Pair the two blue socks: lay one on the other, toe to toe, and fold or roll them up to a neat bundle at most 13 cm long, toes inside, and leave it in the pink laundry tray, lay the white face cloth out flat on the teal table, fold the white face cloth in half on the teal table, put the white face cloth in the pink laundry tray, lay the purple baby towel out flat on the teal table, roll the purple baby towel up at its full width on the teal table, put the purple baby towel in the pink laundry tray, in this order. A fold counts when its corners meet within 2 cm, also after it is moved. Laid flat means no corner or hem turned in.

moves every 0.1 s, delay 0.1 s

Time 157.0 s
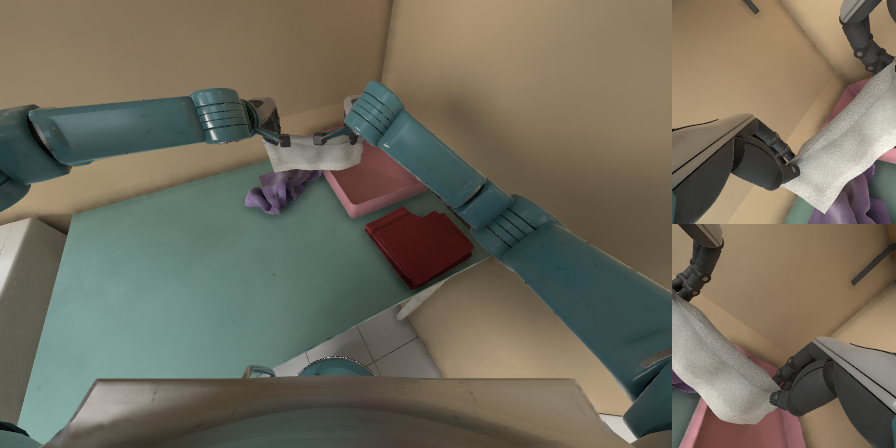C555 R507582372500593537497463593005t513534624i523553626m504555625e566574296 L460582372500593537495537407004t518464624i521443627m505445625e395540294 E500555

hold
hold
hold
hold
hold
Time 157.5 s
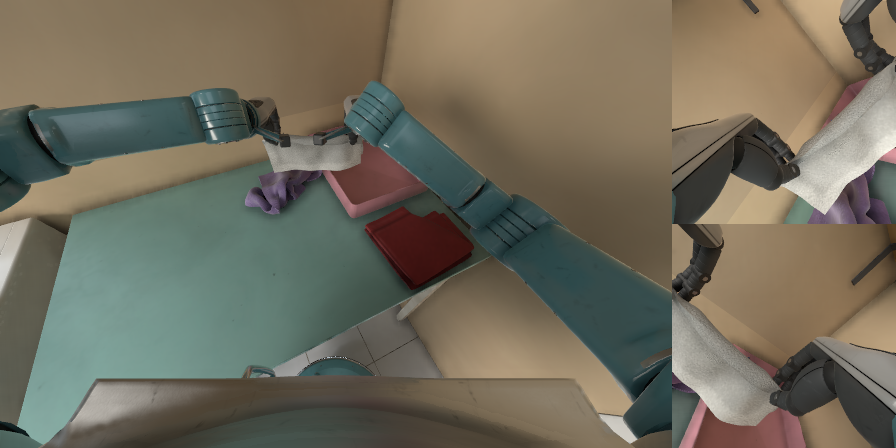C555 R507582372500593537497463593005t513534624i523553626m504555625e566574296 L460582372500593537495537407004t518464624i521443627m505445625e395540294 E500555

hold
hold
hold
hold
hold
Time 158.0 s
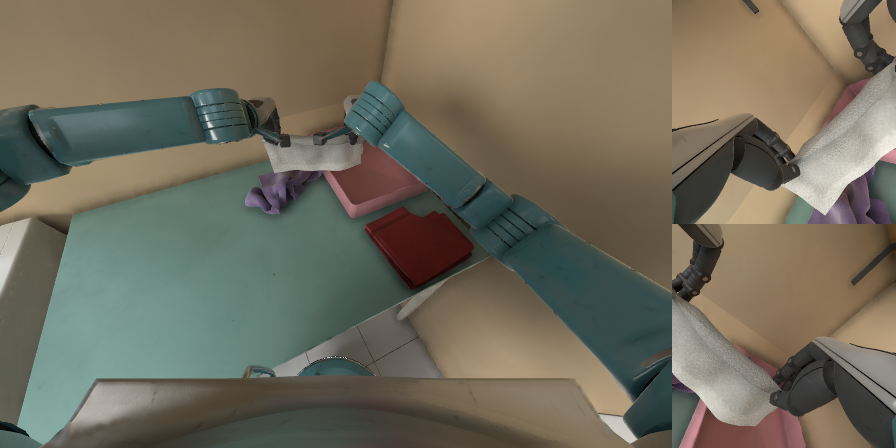C555 R507582372500593537497463593005t513534624i523553626m504555625e566574296 L460583372500593537495537407004t518464624i521443627m505445625e395540294 E500555

hold
hold
hold
hold
hold
hold
